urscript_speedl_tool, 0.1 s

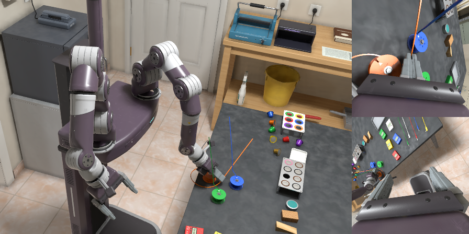R -94 976 829, 51 86 6, -59 40 -70, 94. L 293 1245 1223, 73 68 -12, 38 -54 -75, 2. Base. Camera 2082, 5 60 80, 100 -8 0

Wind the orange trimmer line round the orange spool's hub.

speedl(in_tool([0.000, 0.000, 0.000, 0.00, 0.00, 0.00]), a=5) # right
rq_move(0) # right
speedl(in_tool([0.122, -0.101, -0.018, 0.42, 0.40, 0.25]), a=5) # left
rq_move(241) # left
set_base([0.000, 0.000, 0.00])
